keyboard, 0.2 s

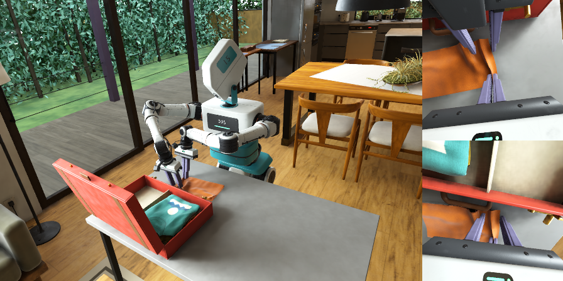R -244 876 1248, 15 98 15, -83 4 56, 44. L -205 876 1331, -12 98 -17, -83 -1 55, 4. Base. Camera 1672, -3 45 89, 100 7 0

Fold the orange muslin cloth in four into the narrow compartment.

R> a1 w1 x3 L> z2
